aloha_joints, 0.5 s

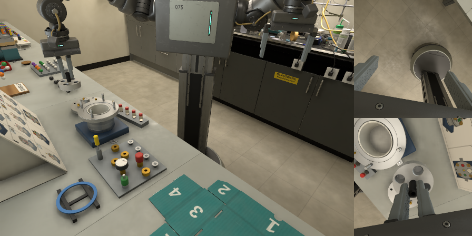R joints 123 39 -126 95 -74 23 -83, 546 -359 216, 0 0 -100, 69 -72 0, 13. L joints -26 139 40 121 -67 37 157, 424 345 324, 0 0 -100, 0 -100 0, 110. Torso joints 754. Base. Camera 1168 205 517, -82 -21 -53, -26 96 3
[-0.460, 2.429, 0.705, 2.107, -1.170, 0.648, 2.740, 1.00, 2.144, 0.682, -2.196, 1.661, -1.295, 0.407, -1.442, 0.12, 0.754, 0.000, 0.000, 0.000]

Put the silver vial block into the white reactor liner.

[-0.459, 2.431, 0.706, 2.105, -1.171, 0.652, 2.740, 1.00, 2.076, 0.495, -2.109, 1.657, -1.250, 0.415, -1.257, 0.00, 0.753, 0.000, 0.000, 0.000]
